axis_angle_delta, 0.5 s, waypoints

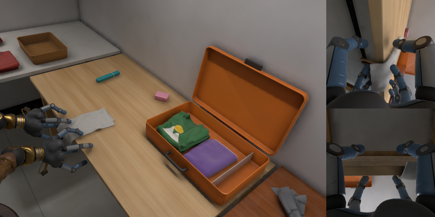R 629 -121 -19, 91 3 -41, 26 72 65, 110, tips 0 -65 179, 65 0 179, 0 65 179, -64 0 179. L 623 73 -11, 91 -10 -41, 36 67 64, 88, tips 0 54 179, 54 0 179, 0 -54 179, -54 0 179. Base. Camera 364 -925 850, 53 58 -61, 78 -62 8

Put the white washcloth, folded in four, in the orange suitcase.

right position: 0.0 0.0 0.0; gripper: 11.1; thumb: 0.0 -0.1 0.0; index: 0.0 0.0 0.0; middle: 0.0 0.0 0.0; ring: 0.0 0.0 0.0
left position: -0.9 -0.2 0.7; rotation: 0.00 -0.11 0.99 2.7; gripper: 7.1; thumb: 0.0 -0.6 0.0; index: -0.4 0.0 0.0; middle: 0.0 0.5 0.0; ring: 0.5 0.0 0.0
base: 0.0 0.0 0.0
